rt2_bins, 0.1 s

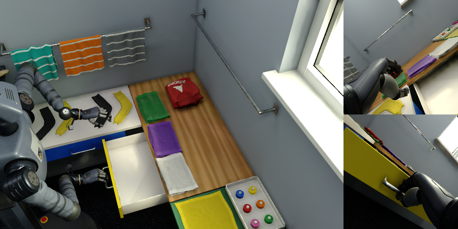R 370 81 712, 64 -1 -77, 77 1 64, 0, tips 16 40 123, 22 55 125, 3 54 126, -12 58 121, -27 55 110. L 446 276 952, 60 -11 -79, -78 14 -61, 50, tips 15 -14 124, 21 -79 125, 4 -79 125, -12 -80 122, -27 -82 109. Base. Camera 400 -1091 2397, 21 66 -73, 95 -31 -1

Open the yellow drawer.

0 126 128 129 128 128 128 255 128 128 128 128 128 128 128 128 128 128 128 128 128 128 128 128 128 128 128 128 128 122 128 128 128 128 128 128 128 128 128 128 128 128 128 128 128 128 128 128
